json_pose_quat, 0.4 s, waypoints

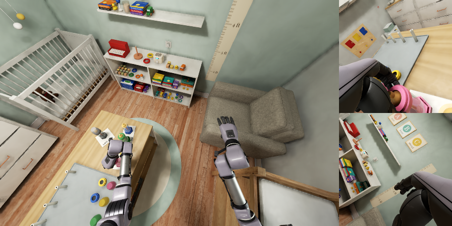R 408 -369 1163, 42 -38 -82, 89 2 45, 96, tips 15 -12 123, 26 105 124, 5 106 125, -16 106 122, -40 102 103. L 392 364 932, 2 -2 -100, 52 -85 2, 47, tips 14 -11 124, 23 -74 125, 5 -74 125, -12 -43 55, -28 -40 51. Base. Camera 224 -13 1800, 48 -9 -87, -19 -98 0
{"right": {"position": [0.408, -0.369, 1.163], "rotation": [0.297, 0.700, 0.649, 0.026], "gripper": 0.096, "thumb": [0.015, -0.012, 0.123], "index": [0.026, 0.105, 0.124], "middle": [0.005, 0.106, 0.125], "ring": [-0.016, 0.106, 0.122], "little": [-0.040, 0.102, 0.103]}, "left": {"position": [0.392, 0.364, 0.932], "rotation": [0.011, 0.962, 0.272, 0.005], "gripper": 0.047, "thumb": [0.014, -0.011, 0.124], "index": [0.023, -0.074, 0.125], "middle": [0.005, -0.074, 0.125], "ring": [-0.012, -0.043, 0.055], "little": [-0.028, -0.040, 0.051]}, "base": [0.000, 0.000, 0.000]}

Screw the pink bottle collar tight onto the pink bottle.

{"right": {"position": [0.407, -0.369, 1.163], "rotation": [0.292, 0.705, 0.645, 0.025]}, "left": {"position": [0.392, 0.364, 0.928], "rotation": [0.010, 0.964, 0.267, 0.002], "gripper": 0.032, "thumb": [0.016, -0.031, 0.122], "index": [0.023, -0.067, 0.125], "middle": [0.005, -0.064, 0.122], "little": [-0.027, -0.039, 0.051]}, "base": [-0.001, 0.000, 0.001]}
